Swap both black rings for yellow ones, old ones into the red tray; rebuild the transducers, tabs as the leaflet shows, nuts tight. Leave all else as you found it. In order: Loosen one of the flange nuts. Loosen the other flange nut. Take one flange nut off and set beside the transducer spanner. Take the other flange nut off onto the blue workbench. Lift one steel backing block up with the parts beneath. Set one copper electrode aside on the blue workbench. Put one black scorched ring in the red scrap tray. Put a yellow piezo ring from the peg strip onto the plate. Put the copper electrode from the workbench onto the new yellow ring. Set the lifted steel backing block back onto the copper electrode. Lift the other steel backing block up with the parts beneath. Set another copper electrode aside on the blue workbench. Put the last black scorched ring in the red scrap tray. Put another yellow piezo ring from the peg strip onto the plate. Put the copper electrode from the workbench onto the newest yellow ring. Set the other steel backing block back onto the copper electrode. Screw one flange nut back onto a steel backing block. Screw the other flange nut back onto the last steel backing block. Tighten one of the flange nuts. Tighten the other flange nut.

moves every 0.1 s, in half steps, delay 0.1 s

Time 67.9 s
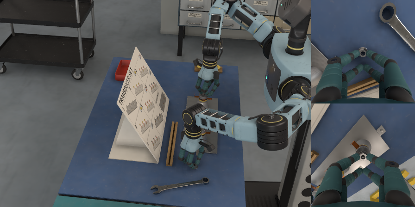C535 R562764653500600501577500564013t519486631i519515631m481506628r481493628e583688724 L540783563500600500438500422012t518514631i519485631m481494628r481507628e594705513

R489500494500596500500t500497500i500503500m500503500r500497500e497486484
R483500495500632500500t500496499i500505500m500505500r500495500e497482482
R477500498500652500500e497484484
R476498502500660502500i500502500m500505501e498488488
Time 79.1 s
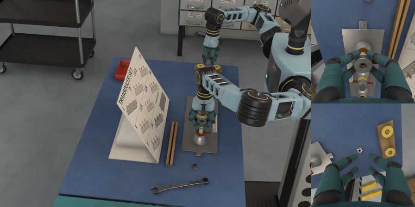C535 R570756713500600500550500587024t518480631i519520631m481520631r481480631e631719756 L552763597500600500401500511012t519514629i519486630m481484630r481516630e582695528

R504460497500604500500 L481452444
R502468498502580500500 L467488412
R502480498502550500500 L458518389e544530444
L454534378e544536446
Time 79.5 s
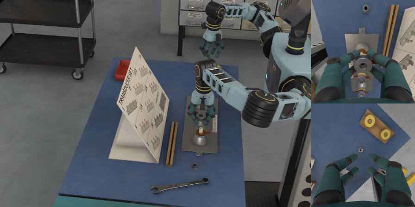C535 R571750713500600500590500544024t518480631i519520631m481520631r481480631e630717756 L549754591500600500401500512012t519514629i519486630m481484630r481516630e586694524

R502494498500512500500 L451540374e543534452
L453540374e542534457
L453540374e537532464
R502500500500500500500 L454540378
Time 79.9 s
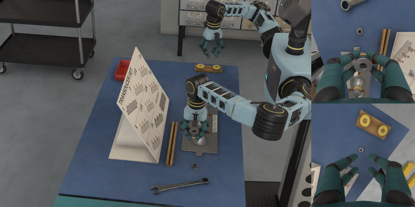C535 R570748713500600500594500534024t518480631i519520631m481520631r481480631e629716756 L541760573500600501401500512012t519514629i519486630m481484630r481516630e593699516

L457536387
L463534401
L471526420
L478520441
